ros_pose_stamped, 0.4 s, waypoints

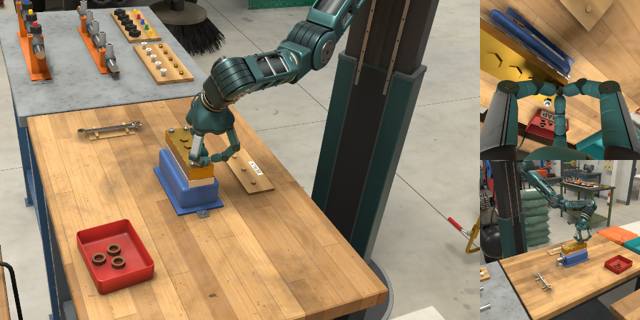R 578 -111 120, -1 0 -100, 40 91 0, 12, tips 0 -16 135, 12 7 135, -11 7 136. Base. Camera 1417 469 807, -72 -43 -55, -56 82 9
pose: {position: {x: 0.5777, y: -0.1110, z: 0.1197}, orientation: {x: -0.206, y: -0.978, z: 0.002, w: 0.003}}
gripper: {position: 0.0122}
thumb: {thumb_x: 0.0000, thumb_y: -0.0158, thumb_z: 0.1354}
index: {index_x: 0.0124, index_y: 0.0072, index_z: 0.1354}
middle: {middle_x: -0.0113, middle_y: 0.0065, middle_z: 0.1357}
base: {forward: 0.0000, left: 0.0000, turn_left: 0.000}

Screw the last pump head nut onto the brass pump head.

pose: {position: {x: 0.5768, y: -0.1108, z: 0.1196}, orientation: {x: 0.262, y: -0.965, z: 0.015, w: -0.002}}
gripper: {position: 0.0130}
thumb: {thumb_x: 0.0000, thumb_y: -0.0150, thumb_z: 0.1354}
index: {index_x: 0.0127, index_y: 0.0072, index_z: 0.1354}
middle: {middle_x: -0.0120, middle_y: 0.0068, middle_z: 0.1357}
